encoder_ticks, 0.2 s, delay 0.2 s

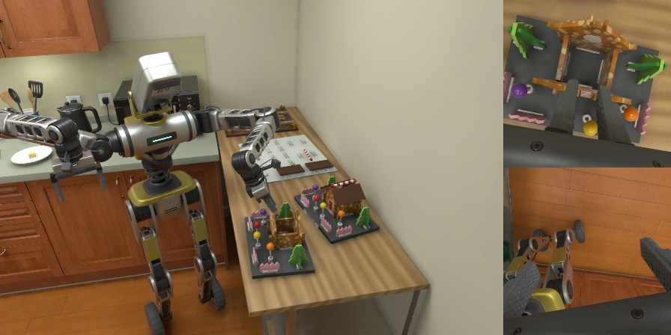R joints 8 121 17 123 -51 93 -144, 287 -319 302, 0 0 -100, 0 -100 0, 110. L joints 104 30 -103 84 -100 98 117, 537 223 179, 18 40 -90, 91 -42 -1, 21. Torso joints 472. Base. Camera 1355 -323 914, -75 43 -51, 51 86 -3
2142,3421,2238,3443,1470,3104,410,110,3231,2390,876,3008,907,3164,3379,21,472,0,0,2048

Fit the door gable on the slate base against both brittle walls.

2142,3421,2238,3443,1470,3105,410,110,3227,2391,874,3009,906,3161,3380,19,472,0,0,2048
